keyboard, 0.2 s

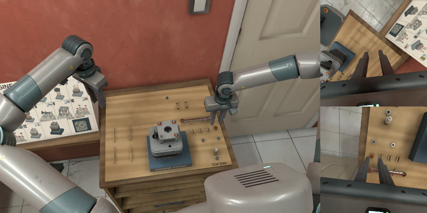R 214 936 588, 0 100 0, -99 0 -13, 27. L -267 733 561, 0 100 0, -81 0 59, 32. Base. Camera 1017, -3 81 59, 100 4 0

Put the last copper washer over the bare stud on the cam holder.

R> f1
